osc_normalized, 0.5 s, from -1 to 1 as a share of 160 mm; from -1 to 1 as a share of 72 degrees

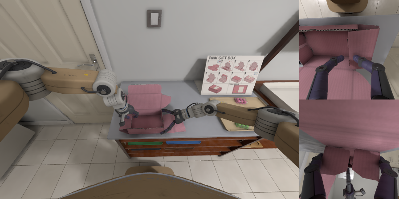R 417 -73 27, 3 84 -54, -100 -2 -9, 126, tips 0 -72 146, 0 80 143. L 409 111 87, 21 -12 -97, -3 99 -13, 22, tips 0 18 144, 0 -20 146. Base. Head 0 49. Camera 95 0 606, 66 0 -75, 0 -100 0

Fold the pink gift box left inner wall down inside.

[0.004, -0.006, -0.003, 0.000, 0.000, 0.000, -0.97, 0.000, -0.045, -0.021, 0.000, 0.066, -0.027, -0.022, 0.116, 0.232, -0.122, -0.075, 0.029, 0.40, 0.000, 0.034, -0.004, 0.000, -0.037, -0.004, 0.000, 0.000, 0.000, 0.000, 0.000]
